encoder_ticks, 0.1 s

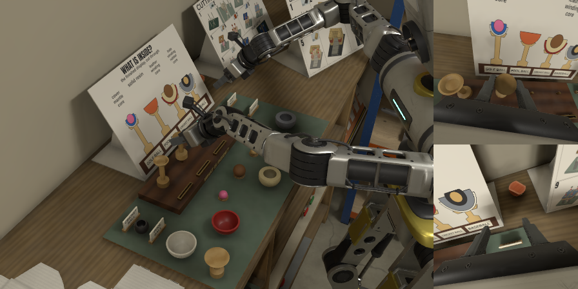R joints 105 88 -121 107 -133 55 71, 454 -522 100, 52 -36 -78, -57 -82 0, 69. L joints 89 -12 -109 53 67 -31 -137, 598 -205 128, 57 -51 -64, -67 -74 -1, 43. Torso joints 453. Base. Camera 576 841 992, -6 -76 -65, -100 7 0
3242,3051,666,3263,538,2675,2859,69,3059,1911,811,2648,2812,1692,495,43,453,0,0,2048

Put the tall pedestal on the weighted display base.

3214,3053,669,3164,564,2592,2799,69,3059,1911,811,2648,2813,1692,494,37,453,0,0,2048
